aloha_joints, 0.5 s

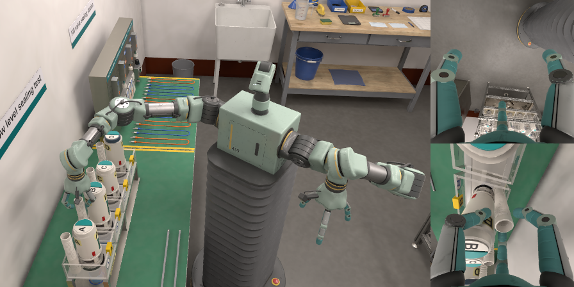R joints 103 42 -111 61 129 -104 120, 606 -417 331, 0 -14 -99, 34 -93 13, 46, tips 0 -31 146, 26 15 147, -27 16 147. L joints 153 75 -116 118 -120 149 -120, 304 400 526, 0 0 -100, -26 -97 0, 142, tips 0 82 147, 71 -41 147, -71 -41 147. Torso joints 493. Base. Camera 1158 539 1447, -65 -42 -63, -57 82 5
[2.675, 1.307, -2.028, 2.067, -2.089, 2.595, -2.087, 1.00, 0.000, 0.082, 0.147, 0.071, -0.041, 0.147, -0.071, -0.041, 0.147, 1.791, 0.724, -1.940, 1.066, 2.254, -1.807, 2.097, 0.32, 0.000, -0.031, 0.146, 0.026, 0.015, 0.147, -0.027, 0.016, 0.147, 0.493, 0.000, 0.000, 0.000]

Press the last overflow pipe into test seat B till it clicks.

[2.674, 1.306, -2.027, 2.067, -2.088, 2.594, -2.086, 1.00, 0.000, 0.082, 0.147, 0.071, -0.041, 0.147, -0.071, -0.041, 0.147, 1.843, 0.512, -1.910, 0.698, 2.406, -2.011, 2.035, 0.49, 0.000, -0.043, 0.146, 0.037, 0.021, 0.147, -0.037, 0.022, 0.147, 0.493, 0.000, 0.000, 0.000]
